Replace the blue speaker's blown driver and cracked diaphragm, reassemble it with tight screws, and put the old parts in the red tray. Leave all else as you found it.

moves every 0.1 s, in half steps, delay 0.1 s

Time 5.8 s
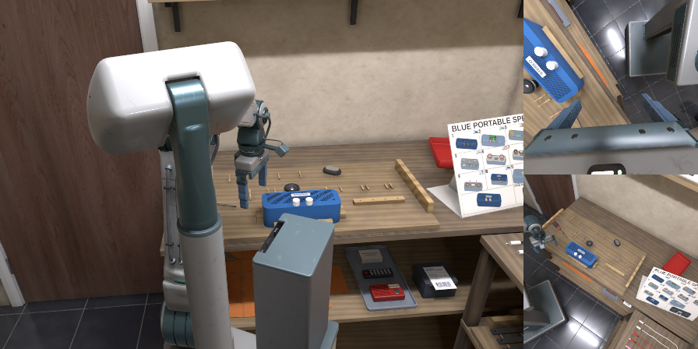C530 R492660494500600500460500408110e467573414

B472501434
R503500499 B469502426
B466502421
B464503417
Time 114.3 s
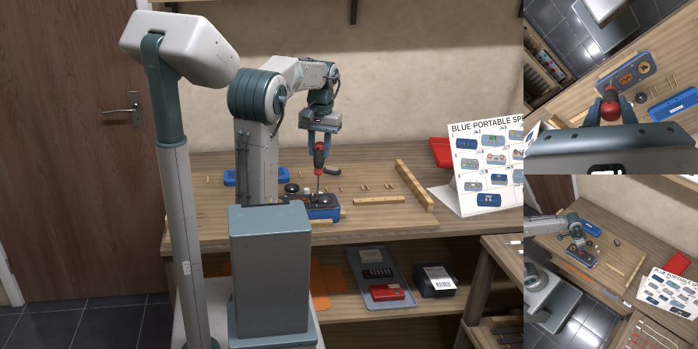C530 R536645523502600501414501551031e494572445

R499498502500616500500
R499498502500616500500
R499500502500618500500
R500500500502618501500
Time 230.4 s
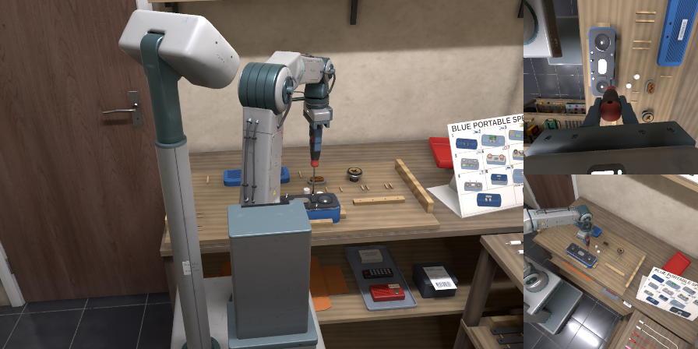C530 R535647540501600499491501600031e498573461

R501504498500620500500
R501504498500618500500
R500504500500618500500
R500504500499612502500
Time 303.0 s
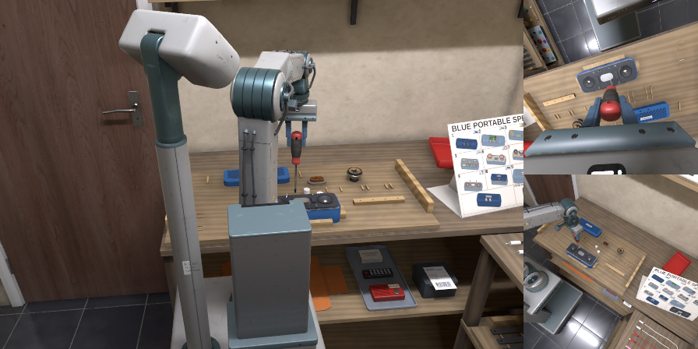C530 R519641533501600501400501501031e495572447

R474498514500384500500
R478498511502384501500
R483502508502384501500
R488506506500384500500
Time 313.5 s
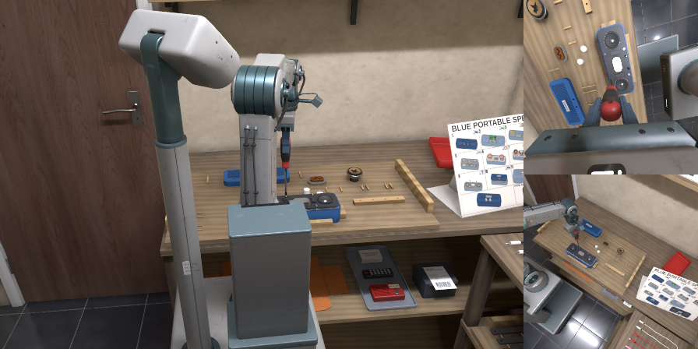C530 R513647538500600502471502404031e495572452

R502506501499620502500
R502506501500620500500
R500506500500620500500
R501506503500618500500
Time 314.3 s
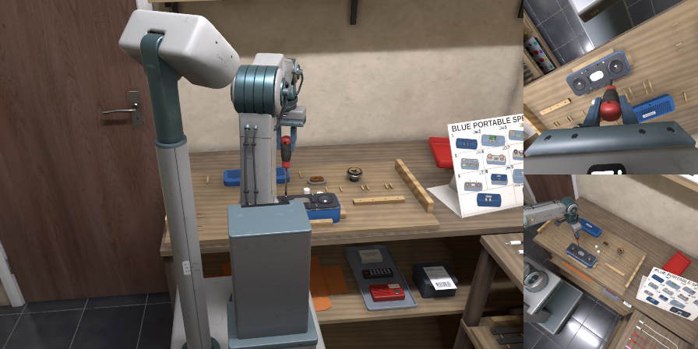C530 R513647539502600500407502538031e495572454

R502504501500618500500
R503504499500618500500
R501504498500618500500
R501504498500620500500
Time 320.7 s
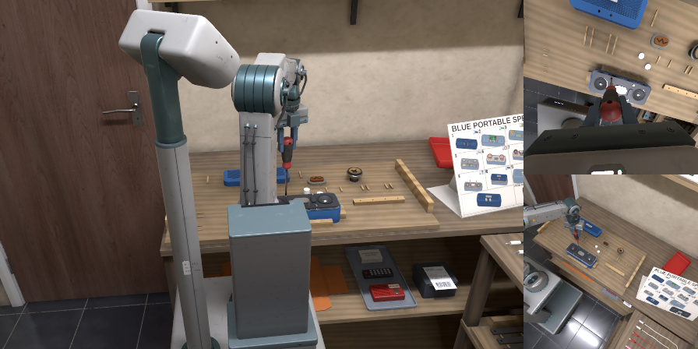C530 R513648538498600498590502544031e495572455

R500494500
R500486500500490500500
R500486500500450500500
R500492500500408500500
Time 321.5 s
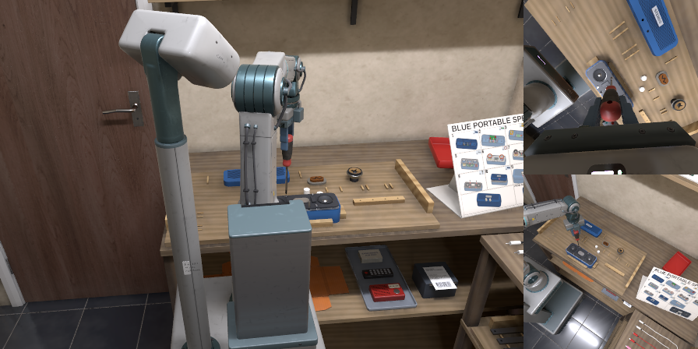C530 R513646539500600498531502595031e495572454

R499498502500382500500
R499500502500382500500
R500500500500384500500
R500500500500384500500
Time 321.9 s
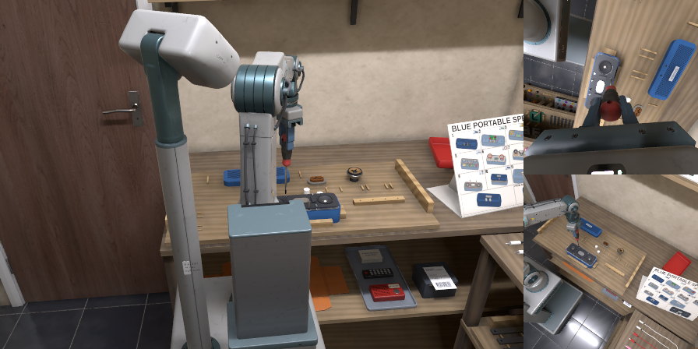C530 R513646539501600499446502584031e495572454

R500498500502382501500
R498498499502382501500
R498500499500382500500
R498500499501382498500
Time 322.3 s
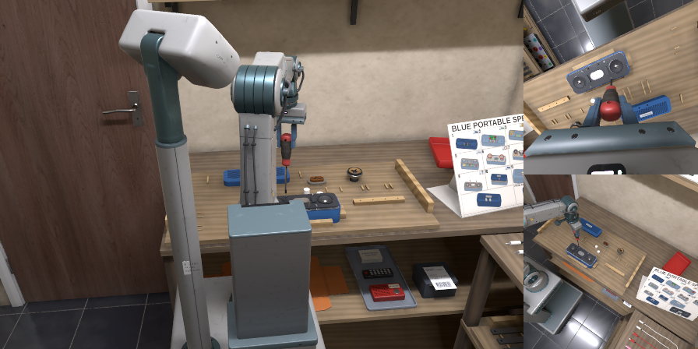C530 R513645539501600501400501501031e495572453

R500500500501384498500
R501500498500384500500
R500500500500382500500
R498500499500382500500
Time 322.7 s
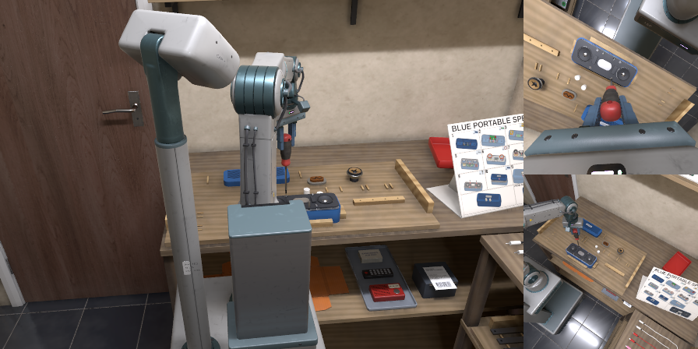C530 R513646539501600502427502431031e495572452

R499498497500382500500
R501498498500382500500
R501500498502384501500
R500502500502392501500
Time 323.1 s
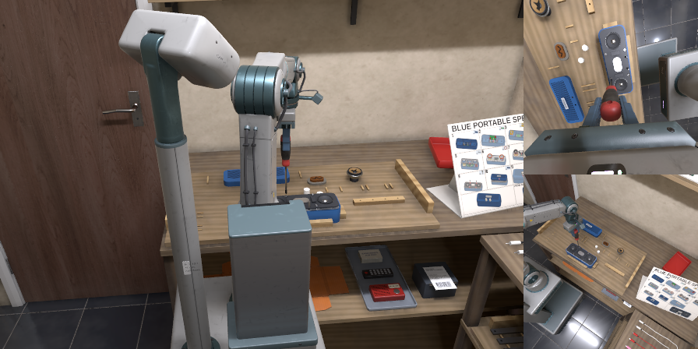C530 R513645538499600501507502400031e495572452

R500510500500432500500
R500518500500482500500
R500514500500544500500
R500504500500592500500
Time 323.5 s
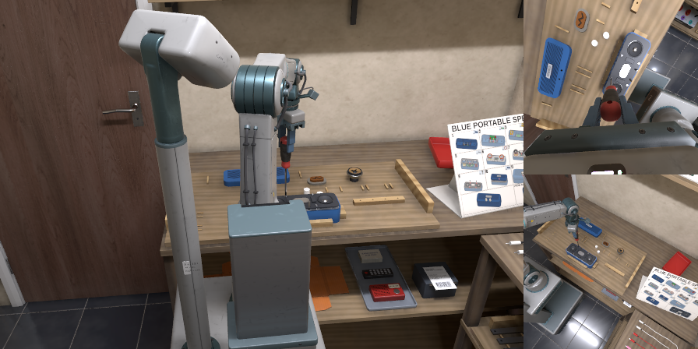C530 R513648538498600501554502416031e495572453

R499506502500614500500
R499506502500620500500
R501506503500620500500
R501504503499618502500
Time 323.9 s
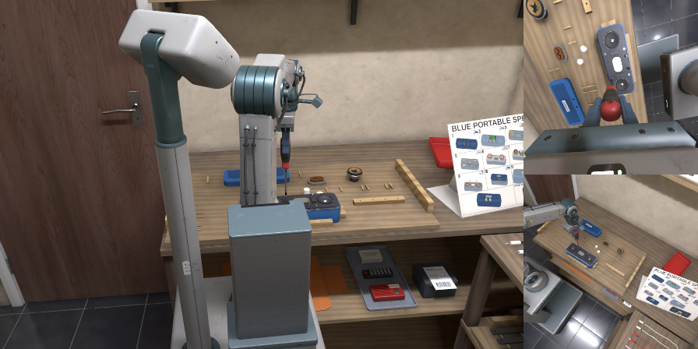C530 R513648538500600503470502405031e495572452

R501504503499618502500
R500504500500620500500
R500504500500620500500
R502504501499618502500
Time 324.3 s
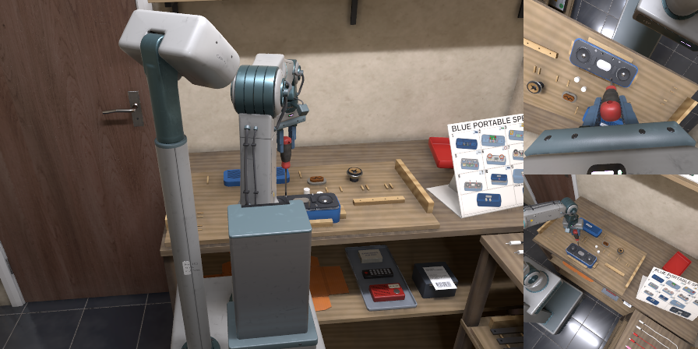C530 R513648539502600502407502463031e495572452

R502504501499618502500
R502504501500618500500
R500504500500618500500
R502504501499618502500
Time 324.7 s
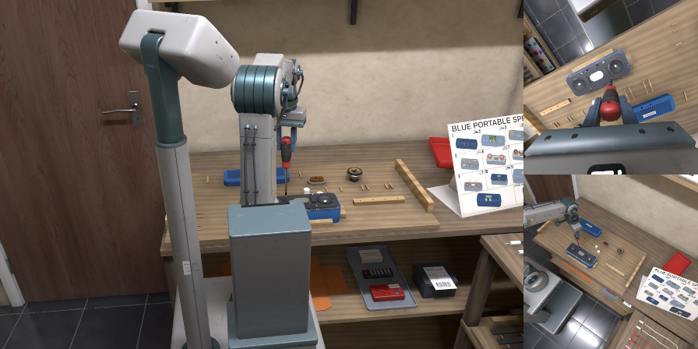C530 R513648539502600500412502548031e495572454

R502504501499618502500
R500504500500618500500
R500504500500618500500
R500504500500616500500
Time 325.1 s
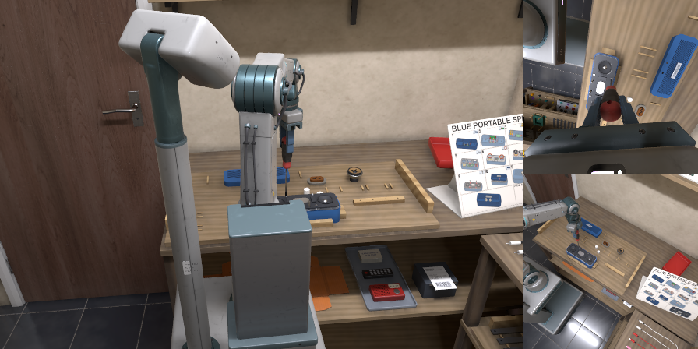C530 R513648539501600498482502598031e495572455

R500504500500616500500
R500504500500618500500
R501504498500618500500
R500504500500610500500
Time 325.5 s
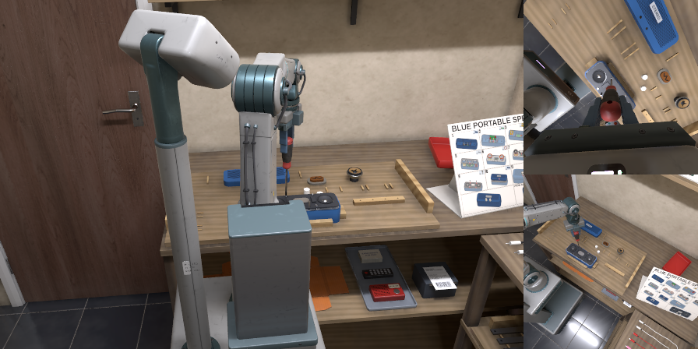C530 R513648538499600498555502583031e495572455

R500504500500568500500
R500504500500524500500
hold
hold
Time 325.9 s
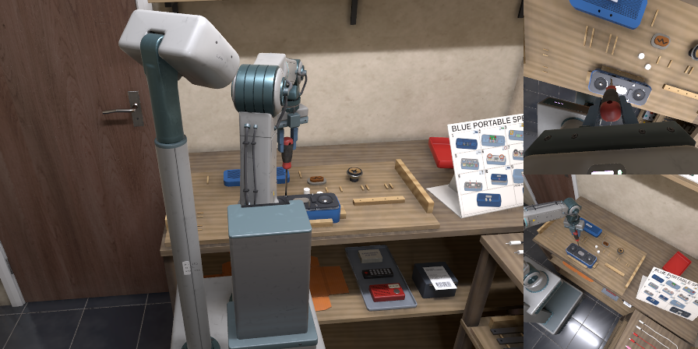C530 R513648538498600498590502544031e495572455

R500494500
R500486500500492500500
R500486500500450500500
R500492500500406500500
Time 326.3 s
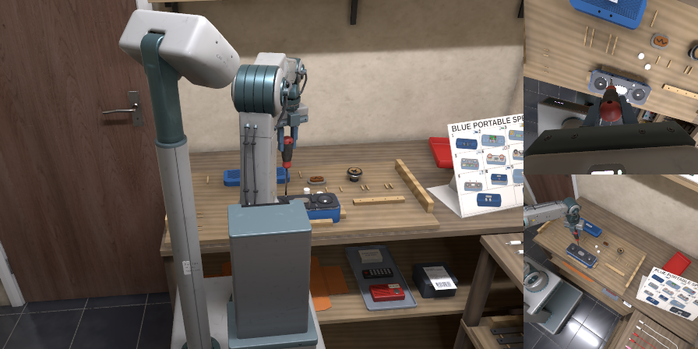C530 R513647538498600498589502546031e495572454

R501498503500386500500
R501500503502384501500
R499500502502384501500
R499498502500382500500
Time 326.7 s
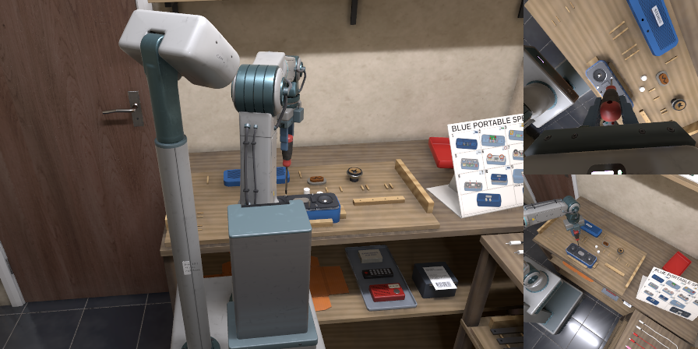C530 R513646539500600498531502595031e495572455

R499498502501382498500
R499500502500382500500
R498500499500384500500
R500500500500384500500
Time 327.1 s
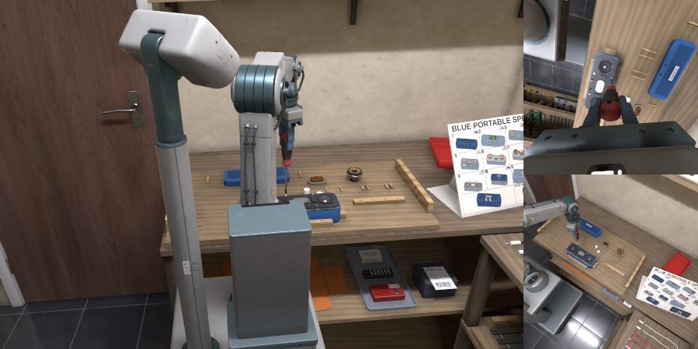C530 R513646539501600499446502584031e495572454

R500498500500382500500
R500500500500382500500
R498500499500382500500
R498500499500384500500
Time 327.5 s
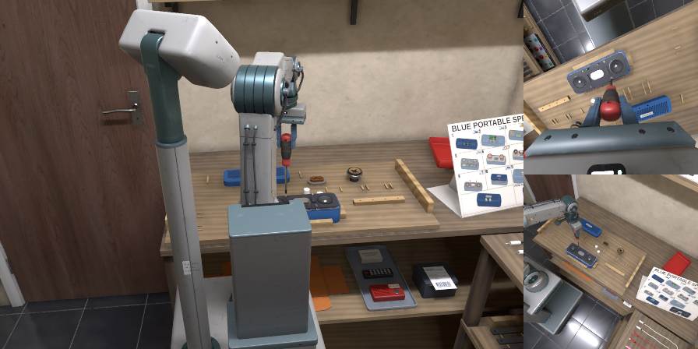C530 R513646539502600500401502512031e495572453

R498500499500384500500
R501500498500382500500
R501498498502382501500
R499498497502382501500
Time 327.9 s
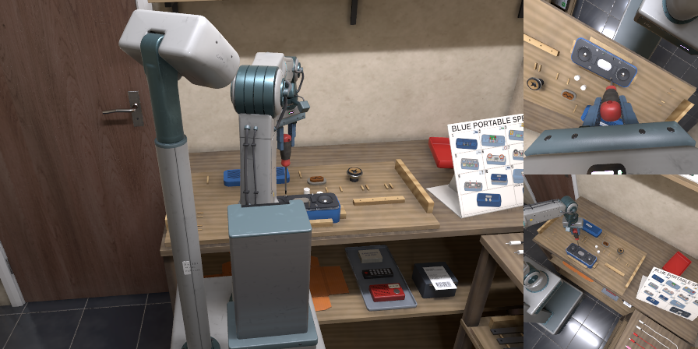C530 R513646539501600502435502424031e495572452

R499500497500382500500
R500500500500384500500
R500500500500384500500
R501500498503390499500
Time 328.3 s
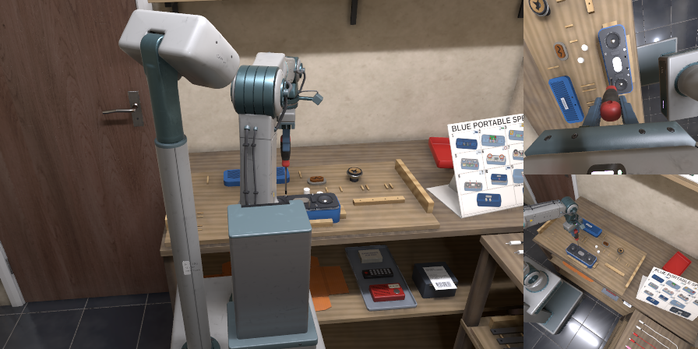C530 R513646538499600501507502400031e495572452

R501510498502430501500
R500518500500484500500
R501514503500546500500
R500504500500592500500
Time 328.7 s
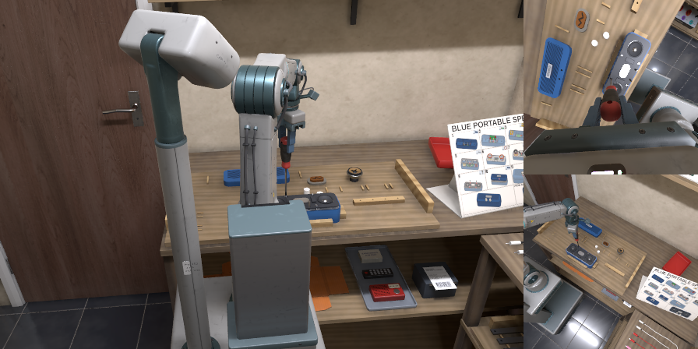C530 R513648538498600501554502416031e495572452

R499506502498614499500
R499506502498618499500
R499506502500618500500
R502504501500618500500
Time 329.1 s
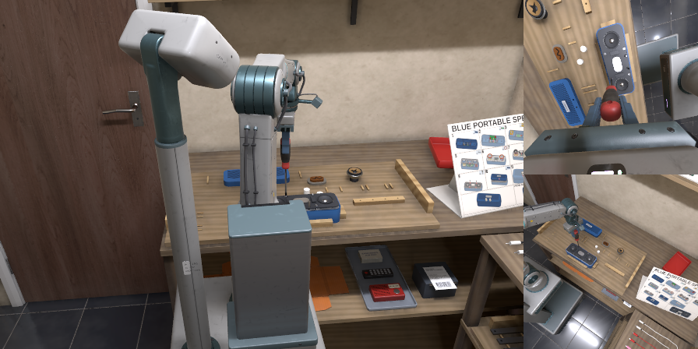C530 R513648538500600502481502402031e495572452

R502504501499618502500
R502504501499620502500
R502504501500620500500
R502504501500618500500
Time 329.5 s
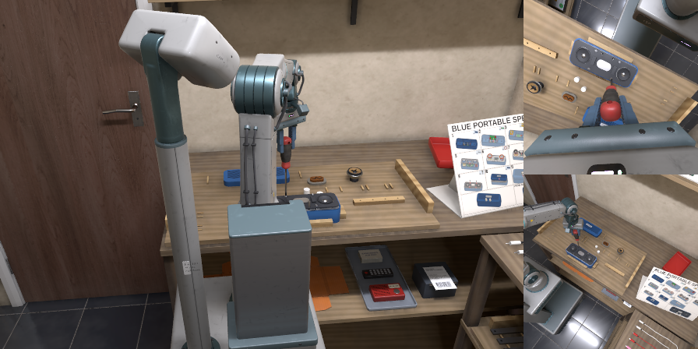C530 R513648539501600502407502463031e495572453

R502504501500618500500
R502504501500618500500
R502504501500618500500
R502504501499618502500
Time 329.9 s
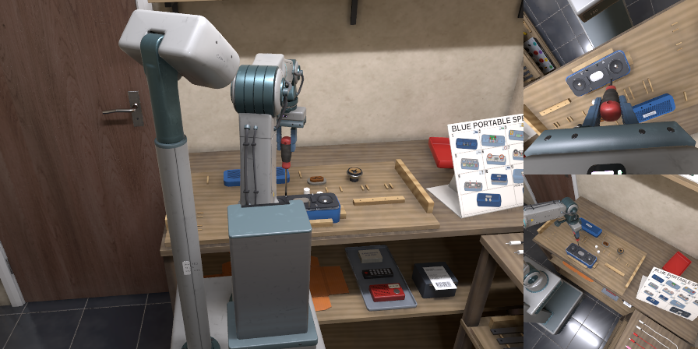C530 R513648539502600500408502538031e495572453

R502504501500618500500
R500504500500618500500
R500504500500616500500
R500504500500616500500
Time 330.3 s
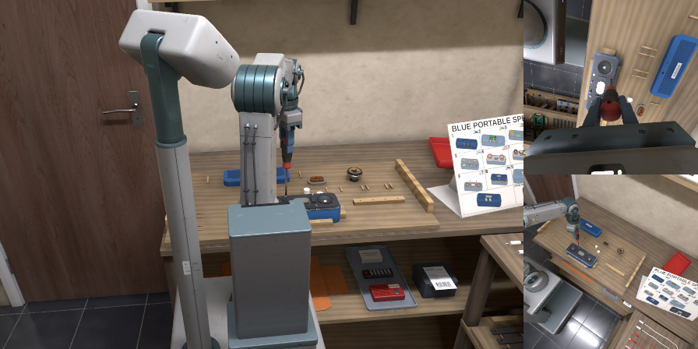C530 R513648539501600498471502596031e495572455

R500504500500618500500
R501504498500618500500
R501504498500618500500
R500504500500610500500
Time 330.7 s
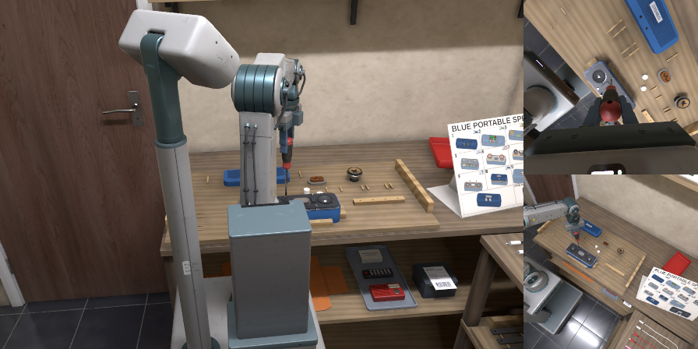C530 R513648538499600498564502577031e495572455

R500504500500568500500
R500504500500524500500
hold
hold
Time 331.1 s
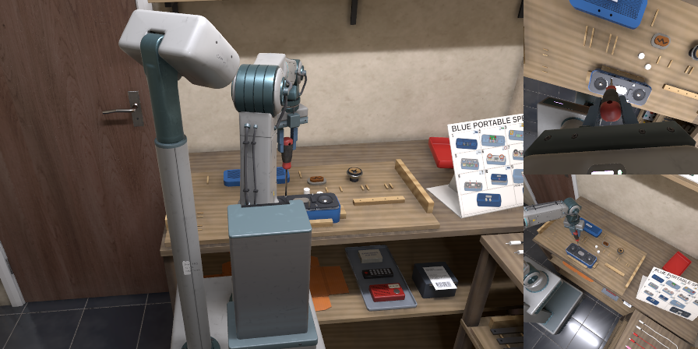C530 R513648538498600498590502544031e495572455

R500494500
R500484500500492500500
R500478500500452500500
R502480501500410500500
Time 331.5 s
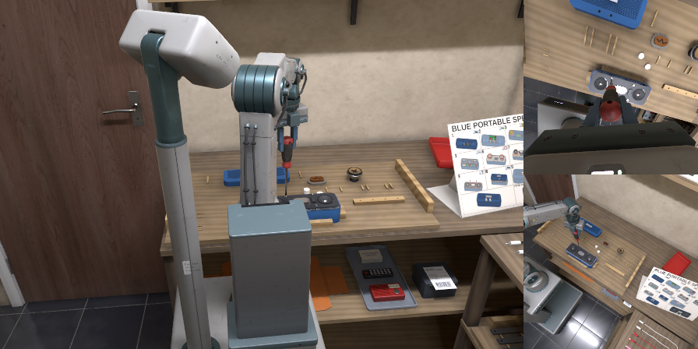C530 R513647538498600498589502546031e495572454

R503484502502392501500
R504486501502390501500
R512486501500388500500
R518490502500388500500
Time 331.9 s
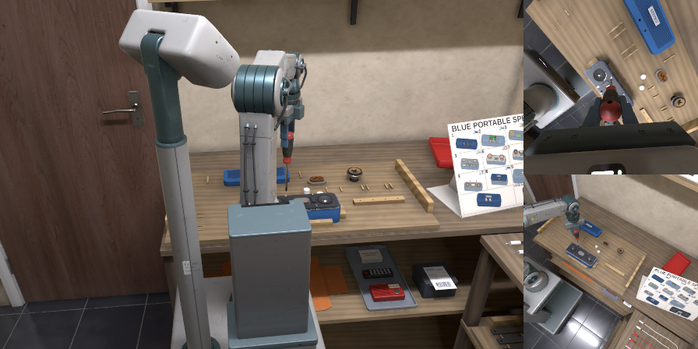C530 R514643538499600498535502594031e495572454

R522494503500388500500
R523498501500388500500
R526498501500388500500
R529498503500388500500
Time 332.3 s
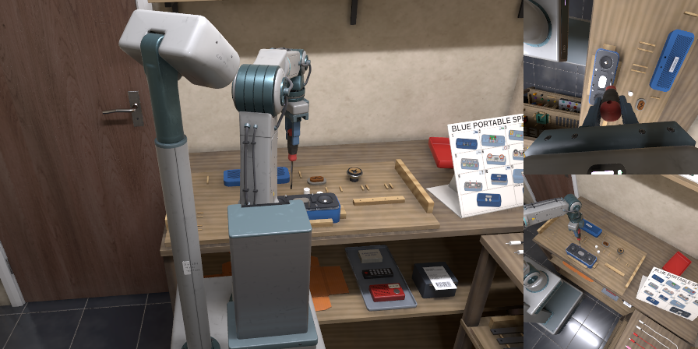C530 R519642539501600498444502583031e496572455

R532498503503388499500
R530498502503388499500
R529498500500388500500
R528498502498388499500
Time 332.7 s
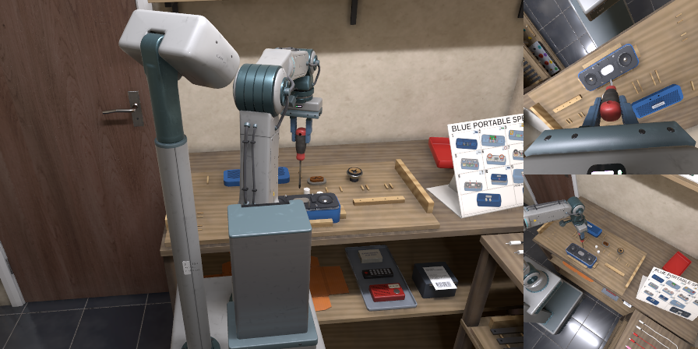C530 R526641539502600501401501513031e496572456

R526498501500388500500
R522498500501386498500
R517500500501386498500
R512504501500388500500
